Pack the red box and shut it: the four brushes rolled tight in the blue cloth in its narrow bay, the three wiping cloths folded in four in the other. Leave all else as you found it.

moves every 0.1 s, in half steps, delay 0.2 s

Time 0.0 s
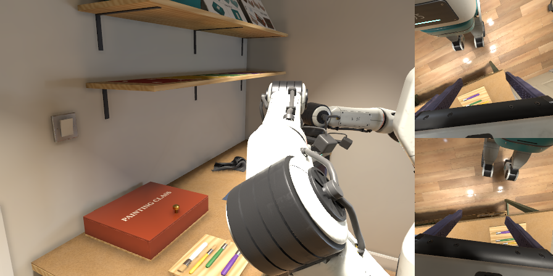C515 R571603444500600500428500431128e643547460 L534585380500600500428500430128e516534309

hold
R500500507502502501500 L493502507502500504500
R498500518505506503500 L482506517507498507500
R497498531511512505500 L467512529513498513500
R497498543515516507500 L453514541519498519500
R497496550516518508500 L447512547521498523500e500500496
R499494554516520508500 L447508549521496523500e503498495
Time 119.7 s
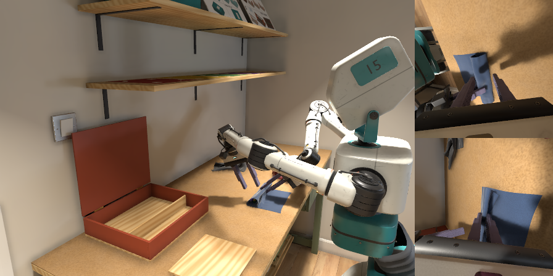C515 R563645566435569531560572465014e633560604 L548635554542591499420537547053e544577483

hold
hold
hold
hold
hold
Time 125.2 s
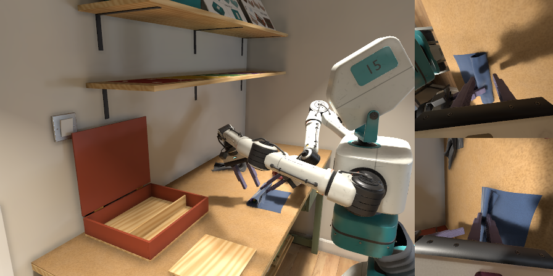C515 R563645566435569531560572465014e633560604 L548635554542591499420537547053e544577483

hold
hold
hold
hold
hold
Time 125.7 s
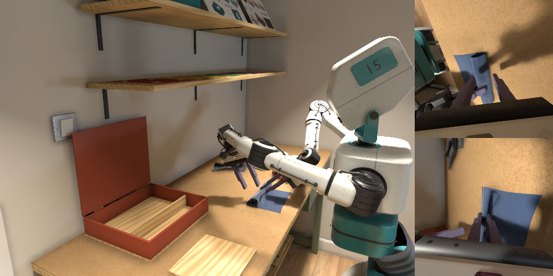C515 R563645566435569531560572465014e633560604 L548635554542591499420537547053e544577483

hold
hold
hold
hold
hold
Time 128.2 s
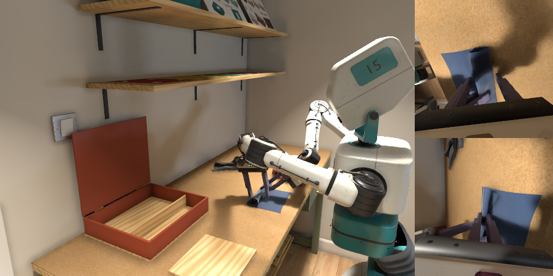C515 R563645566435569531560572465014e633560604 L557647556523597505415517549070e542573478

hold
R500500500500500500512
hold
hold
hold
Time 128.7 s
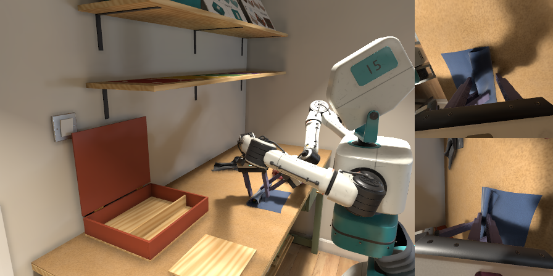C515 R563645566435569531560572465014e633560604 L557647556523597505415517549070e542573478

hold
hold
hold
hold
hold
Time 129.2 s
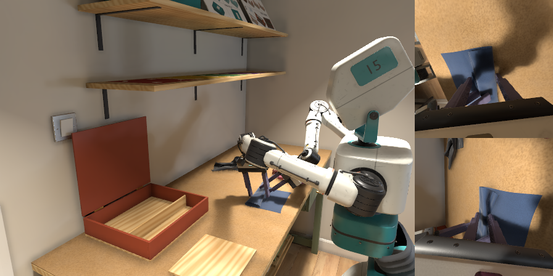C515 R563645566435569531560572465026e633560604 L557647556523597505415517549070e542573478

hold
hold
R504498498 L500500500500500500494
R505494496 L500500500500500500489
R505492496
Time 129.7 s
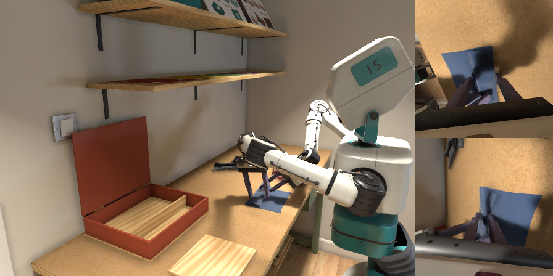C515 R563645566435569531560572465026e633560604 L557647556523597505415517549070e542573478

R507492497 L500502500500500500484
R507492497
R507492497 L501502498500500500495
R507494497 Le501494498
R507494497 L501500498500500500495
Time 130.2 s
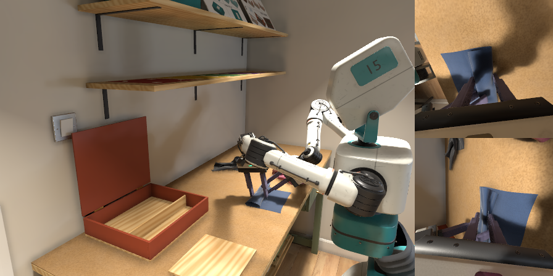C515 R565643565435569531560572465026e634558603 L557648556523597505415517549049e542573478

R507492497
R505492496 L502500501500500500495
R505494496501502498500
R504494498 L502502501500500500495
R501496498 L501502498
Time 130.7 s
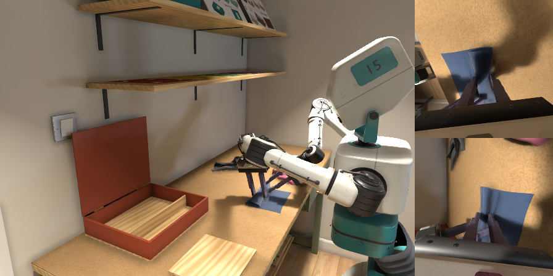C515 R566641564435569531560572465026e635557603 L557648556523597505415517549039e542572478

R501498498
hold
hold
hold
hold
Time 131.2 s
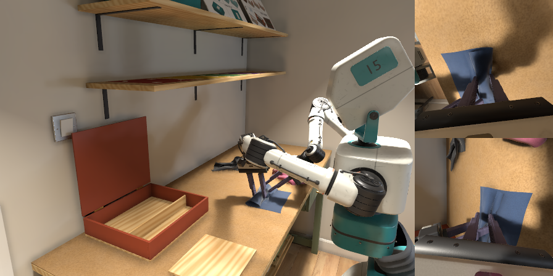C515 R567640564435569532560572465026e635556602 L557648556523597505415517549034e542572478

hold
L500502500500500500493
L503502499
hold
hold
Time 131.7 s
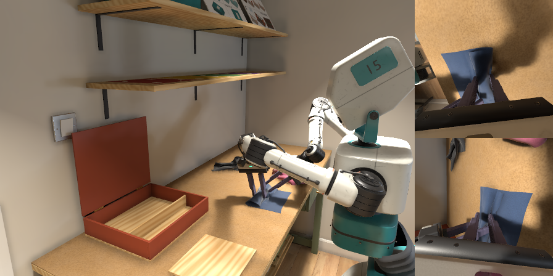C515 R567640564435569532560572465026e635556602 L557648556523597505415517549035e542572478

hold
hold
hold
hold
hold
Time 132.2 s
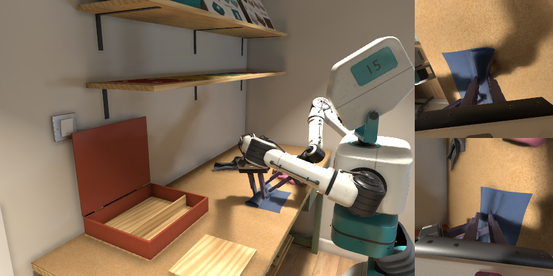C515 R567640564435569532560572465026e635556602 L558648555523597505415517549027e542572478

R504496505497498498503 L500500500504500505500
R510492511494498494507 L500500500506500509500
R515488517491498492500 L498500499509500515500
R520486520489496491512 L497502501512500519500
R527482522488496490500 L499500502512500522500e505464484
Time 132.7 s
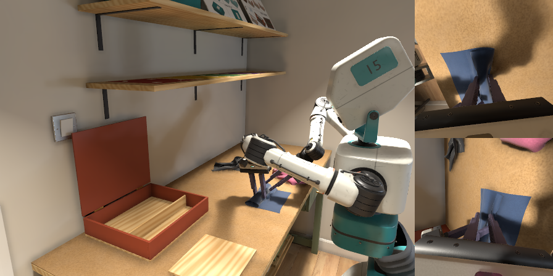C515 R568639565437572529562569464032e639556604 L558648556518598508414512550027e541571476

R528482520488496490505 L497498501512500522500
R520486517489496488500 L497498501512500522500
R512490515489498484505 L498498499512500522500
R504494512488500481500 L500498500512500522500
R497498508488500481505e502492497 L500498500512500522500
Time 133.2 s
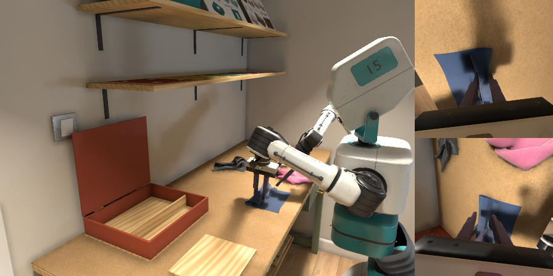C515 R574635571444581518571558459048e659557610 L557648556498598520414488550028e542562472

R493500507488500481500e492490495 L499496502512500522500
R493500507488500481504 L497496501512500522500
R496498507488500481500 L499496502512500522500
R496498507490500479504 L500498500512500522500e530466509
R492500505490500479500 L500496500514500523500
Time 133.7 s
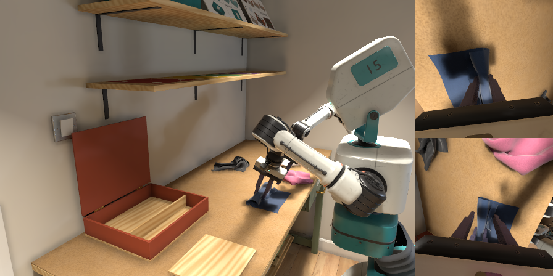C515 R573635573460591508580539454057e660555610 L557647556477592531419464547028e547553471

R492502502490500479500 L499496502514500523500
R490502496488500481500 L497496501512500522500
R488504493488500481500 L498496499512500522500
R486504491488500481500 L498496499512500522500
R486504491490500479503 L500496500512500522500
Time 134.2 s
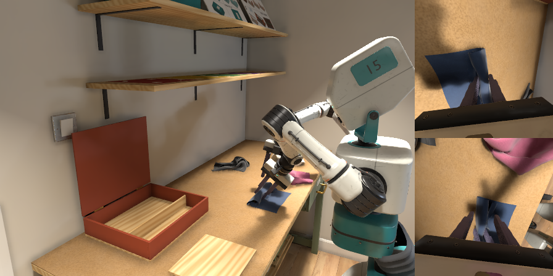C515 R571635573479598498585518451061e652556609 L557646556459581542429443541027e554546475

R486504491490500479500e455502485 L499496502512500522500
R486504491488500481500e453506484 L497496501512500522500
R485504493488502481500e455510485 L498496499511500524500e516516531
R486502491488502481500 L500498500512500522500e504530531
R490502494491500485500 L501498503510500518500e497530524
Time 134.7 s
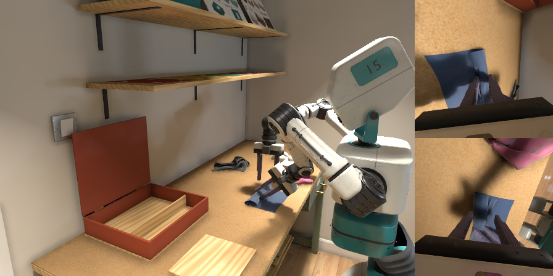C515 R567636571498599487587495450064e640557605 L556645556444565551443425533027e560546482

R493502496493500489500 L500498500507500511500
L500498500505500508500e498514511
hold
R500500500 L500500500
hold
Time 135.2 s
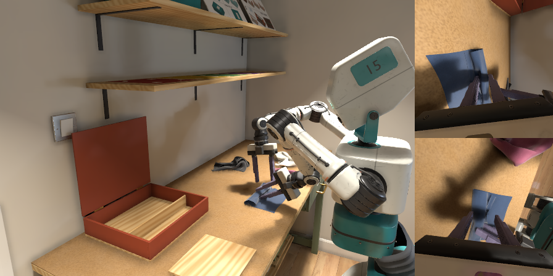C515 R565636569509598480585482450064e631560603 L557644556436554556453416528027e561552487

hold
hold
R500502500 L500502500
Re497492501 Le500496507
Re494484501 Le500492514
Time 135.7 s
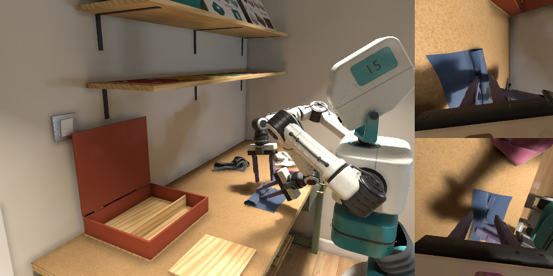C515 R565636569509598480585483450064e631560603 L557644556436554555453416528027e560552487

Re493480503 Le500490519
Re493480503 Le500492519
Re495480504 L500500500e499492516
R500500500e496484502 Le500492512
Re496488502 Le499494509
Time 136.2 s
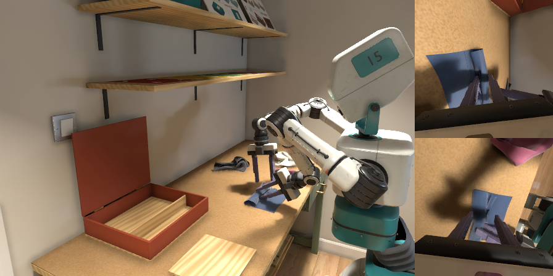C515 R565636569509598480585482450064e630556603 L557645556436554555453416528027e561550491

hold
hold
hold
hold
hold
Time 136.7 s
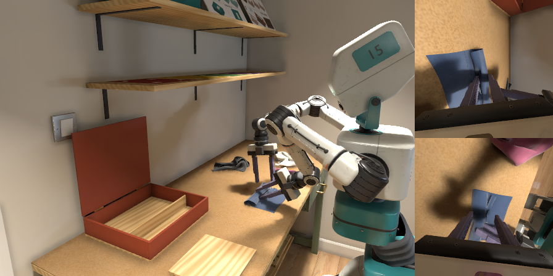C515 R565636569509598480585482450064e630553604 L557645556436554555453416528027e561549493

R500498500
hold
hold
hold
R494504498
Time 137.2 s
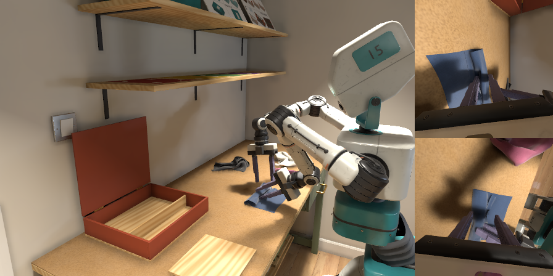C515 R565636569509598480585483450064e630553604 L557644556436554555453416528027e561549493

R487508499499498497500
R479512499498498496500
R478516498498500496500
R484520495499500497500
R493524493
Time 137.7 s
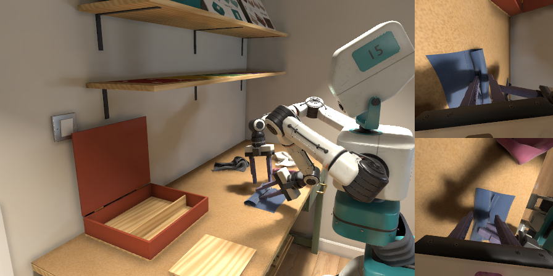C515 R562638569511597480585480451064e626555602 L557644556436554555453416528027e561549493

R497528493500500500500
R502530494
R503526495
R502518497
R501510498e497498498
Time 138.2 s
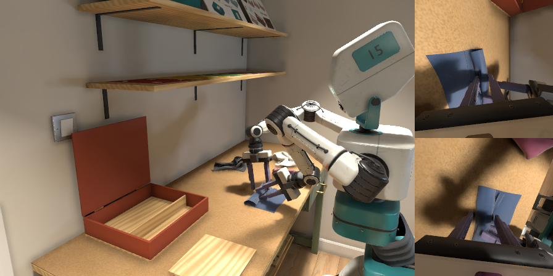C515 R561645567512597479585479451064e622559601 L557644556436554555453416528027e561549493

hold
hold
hold
hold
R500500500500500500493 L500500500500500500507
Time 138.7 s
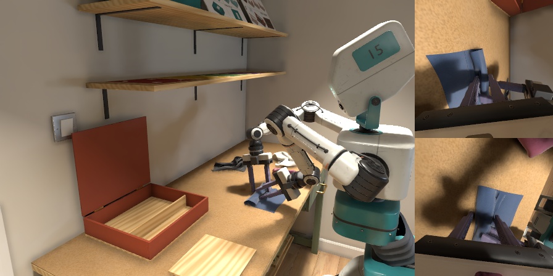C515 R561647567512597479585479451064e622560601 L557644556436554555453416528027e561549493

hold
hold
hold
R500502500500500500494
hold
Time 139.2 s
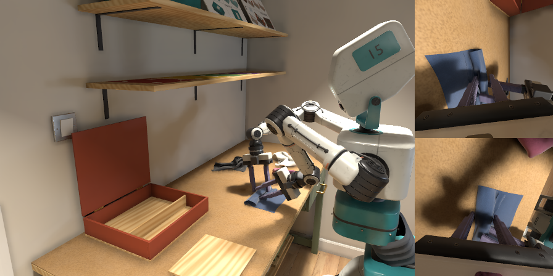C515 R561647567512597479585479451057e622559601 L556644556436553556454416527034e561549493

hold
hold
hold
hold
hold
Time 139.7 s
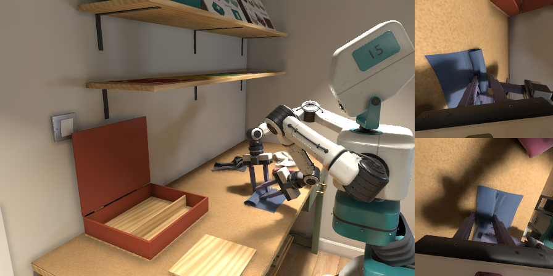C515 R561647567512597479585479451051e622560601 L556644556436553556454416527034e561549493

hold
hold
hold
hold
hold
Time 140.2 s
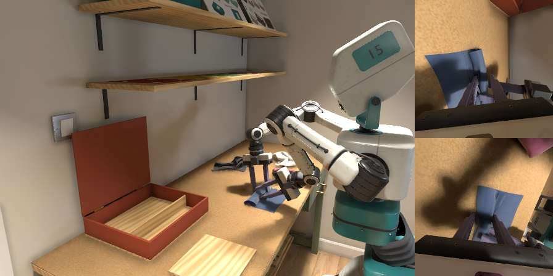C515 R561647567512597479585479451051e622560601 L556644556436553556454416527034e561549493

hold
hold
hold
hold
hold
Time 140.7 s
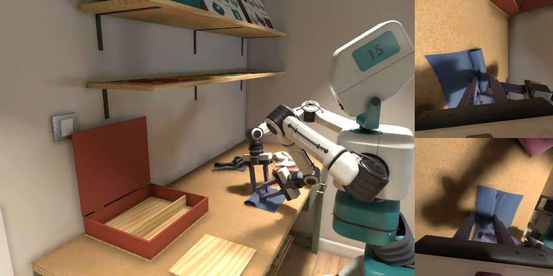C515 R561647567512597479585479451051e622560601 L556644556436553556454416527034e561549493

hold
hold
hold
hold
hold
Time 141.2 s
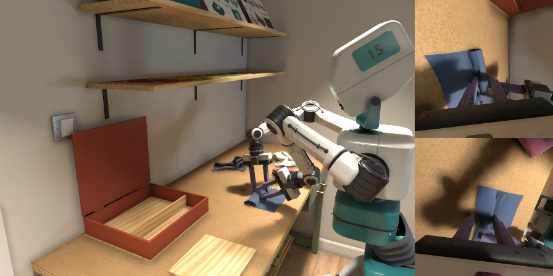C515 R561647567512597479585479451051e622560601 L556644556436553556454416527034e561549493

hold
hold
hold
hold
hold
